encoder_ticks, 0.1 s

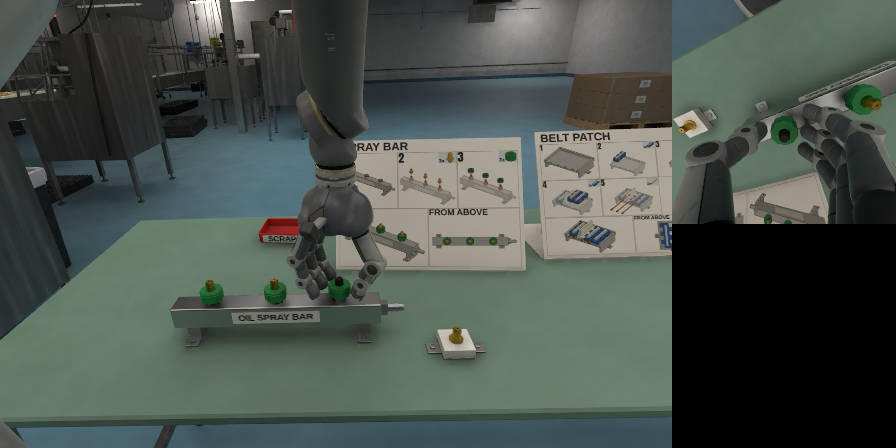R joints 13 40 29 106 -40 49 -75, 587 92 105, 0 0 -100, -6 100 0, 44, tips 0 -35 176, 30 33 178, 0 33 178, -30 32 178. Torso joints 838. Base. Camera 136 -179 458, 78 47 -42, 50 -86 -4
2201,2499,2383,3248,1589,2605,1194,44,0,-35,176,30,33,178,0,33,178,-30,32,178,838,0,0,2048

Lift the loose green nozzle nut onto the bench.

2162,2485,2331,3249,1642,2589,1458,45,0,-35,176,30,32,177,0,33,178,-30,32,177,838,0,0,2048
